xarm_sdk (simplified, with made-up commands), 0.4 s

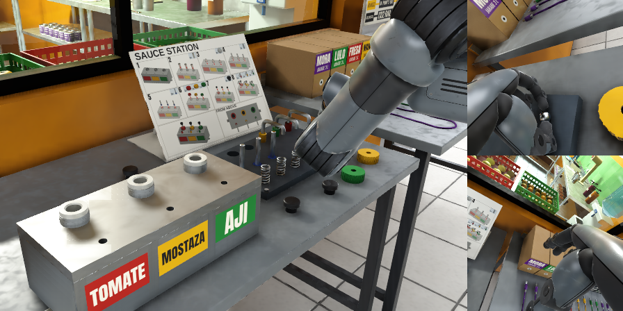R 432 -396 466, -1 0 -100, 90 -43 -1, 96, tips 17 -13 122, 29 106 123, 6 107 125, -18 107 121. L 393 -242 10, -1 0 -100, -54 84 1, 7, tips 17 -30 108, 25 -63 108, 6 -44 71, -13 -41 63. Base. Camera -67 907 543, 51 -74 -43, -82 -58 3
right.set_servo_cartesian([431.6, -396.3, 466.0, -179.6, 0.0, 64.7])
right.set_gripper_position(850)
right.move_thumb(16.9, -12.7, 121.9)
right.move_index(29.1, 106.0, 123.5)
right.move_middle(5.6, 107.0, 124.6)
right.move_ring(-18.0, 106.8, 121.1)
left.set_servo_cartesian([393.5, -242.3, 9.6, 179.6, -0.2, -147.3])
left.set_gripper_position(63)
left.move_thumb(17.4, -29.8, 107.5)
left.move_index(25.5, -63.2, 108.4)
left.move_middle(5.6, -43.7, 70.5)
left.move_ring(-13.3, -41.0, 63.0)
base.move(0.0, 0.0, 0.0)

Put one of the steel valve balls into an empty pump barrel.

right.set_servo_cartesian([431.9, -396.5, 465.9, -179.6, 0.0, 64.7])
left.set_servo_cartesian([393.5, -242.3, 9.6, 179.5, -0.2, -147.3])
left.set_gripper_position(14)
left.move_thumb(17.4, -33.8, 107.5)
left.move_index(25.4, -58.6, 109.0)
left.move_middle(5.6, -43.7, 74.5)
left.move_ring(-13.3, -40.0, 67.0)
